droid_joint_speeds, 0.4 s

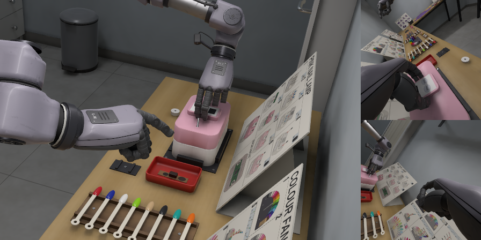R joints -34 23 127 66 -38 -53, 329 -200 292, 35 33 -88, 64 60 48, 0, tips 32 78 95, 26 110 122, 5 41 64, -11 37 59, -27 36 54. L joints -3 18 82 55 -83 -97, 327 295 115, -1 0 -100, -2 100 0, 49, tips 15 -17 124, 24 -81 125, 5 -82 125, -12 -41 58, -27 -39 53. Torso joints 700. Base. Camera 540 -787 759, -21 82 -53, 95 30 10

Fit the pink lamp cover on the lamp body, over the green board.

[0.00, 0.00, 0.00, 0.00, 0.00, 0.00, 1.00, 0.000, 0.000, 0.000, 0.000, 0.000, 0.000, 0.000, 0.000, 0.000, 0.000, 0.000, 0.000, 0.000, 0.000, 0.000, 0.01, 0.00, -0.01, 0.00, 0.00, -0.01, 0.51, 0.000, 0.006, 0.000, 0.000, -0.005, 0.000, 0.000, 0.000, 0.000, 0.000, 0.004, 0.012, -0.001, 0.000, 0.006, 0.000, 0.000, 0.000, 0.000]
